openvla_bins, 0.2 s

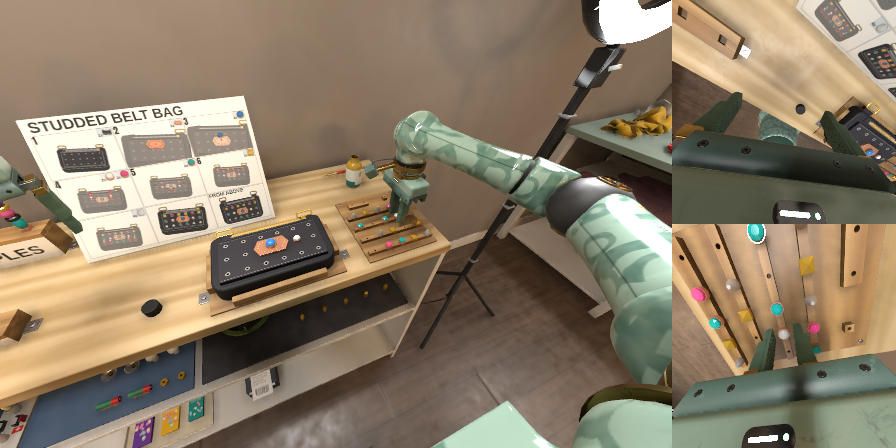R 158 -28 619, -1 72 69, -37 -65 67, 25. L -455 29 344, 0 72 69, 74 -47 48, 110. Base. Camera 1281, 0 -72 -70

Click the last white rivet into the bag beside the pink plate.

128 128 128 128 128 128 59 128 128 128 128 128 128 255 128 128 128
